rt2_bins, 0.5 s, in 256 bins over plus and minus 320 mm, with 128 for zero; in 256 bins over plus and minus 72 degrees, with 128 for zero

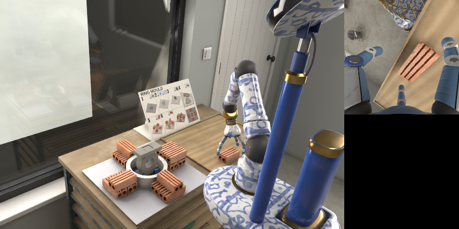R 324 -280 78, -35 3 -94, 93 -6 -35, 142, tips 0 -54 147, 81 47 141, -82 47 141. Base. Camera -384 961 984, 62 -64 -46, -69 -72 7

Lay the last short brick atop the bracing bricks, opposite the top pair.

0 128 128 121 128 128 128 0 128 128 128 128 128 128 128 128 128 128 128 128
